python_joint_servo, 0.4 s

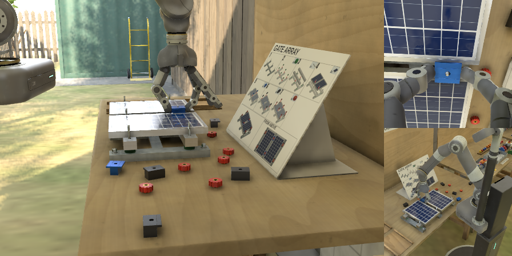R joints -30 28 -4 115 -8 42 2, 494 213 93, 0 0 -100, 98 19 0, 36, tips 0 -31 176, 30 105 171, 0 28 178, -30 114 166. Torso joints 803. Base. Camera 555 -1069 348, -2 97 -25, 100 1 -1
arm.servo_j([-0.519, 0.491, -0.072, 2.014, -0.135, 0.738, 0.030])
arm.gripper.move(0.036)
arm.move_thumb(0.000, -0.031, 0.176)
arm.move_index(0.030, 0.105, 0.171)
arm.move_middle(0.000, 0.028, 0.178)
arm.move_ring(-0.030, 0.114, 0.166)
torso.move(0.803)
base.move(0.000, 0.000, 0.000)

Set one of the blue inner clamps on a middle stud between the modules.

arm.servo_j([-0.517, 0.493, -0.072, 2.018, -0.132, 0.729, 0.032])
arm.gripper.move(0.022)
arm.move_thumb(0.000, -0.029, 0.176)
arm.move_middle(0.000, 0.025, 0.178)
